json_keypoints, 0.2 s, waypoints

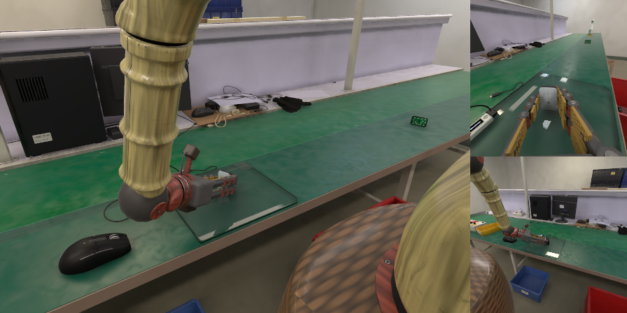R 590 -68 792, 45 -81 -38, -87 -49 -1, 36. Camera 16 247 1181, 77 -47 -44, -53 -85 -1
{"arm": {"points": [536.0, 29.3, 837.0, 614.9, -54.0, 792.0, 565.9, -81.2, 791.3]}}

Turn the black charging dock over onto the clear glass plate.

{"arm": {"points": [537.0, 27.0, 836.5, 612.2, -58.4, 791.4, 570.7, -81.4, 790.8]}}
